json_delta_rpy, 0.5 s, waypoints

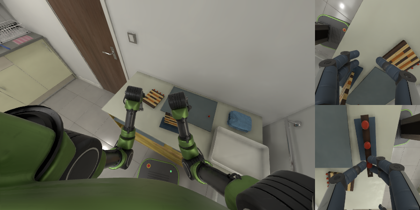R 458 -23 217, -3 1 -100, -99 15 3, 3, tips 0 -10 145, 12 9 147, -12 11 147. L 480 221 190, 0 0 -100, 97 26 0, 35, tips 0 27 145, 12 -25 146, -12 -25 147. Base. Camera 102 15 835, 53 11 -84, 21 -98 0

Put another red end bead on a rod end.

{"right": {"position": {"x": -0.4, "y": 0.6, "z": -7.3}, "rotation": {"roll": 0.1, "pitch": 0.5, "yaw": 0.0}, "grip": 0.00, "thumb": {"thumb_x": 0.0, "thumb_y": 4.5, "thumb_z": -1.2}, "index": {"index_x": 0.0, "index_y": -3.5, "index_z": -1.2}, "middle": {"middle_x": 0.0, "middle_y": -4.7, "middle_z": -1.8}}, "left": {"thumb": {"thumb_x": 0.0, "thumb_y": 0.3, "thumb_z": -0.3}, "index": {"index_x": 0.0, "index_y": -0.4, "index_z": -0.1}, "middle": {"middle_x": 0.0, "middle_y": -0.5, "middle_z": -0.2}}, "base": {"forward": -0.1, "left": 0.0, "turn_left": 0.0}}
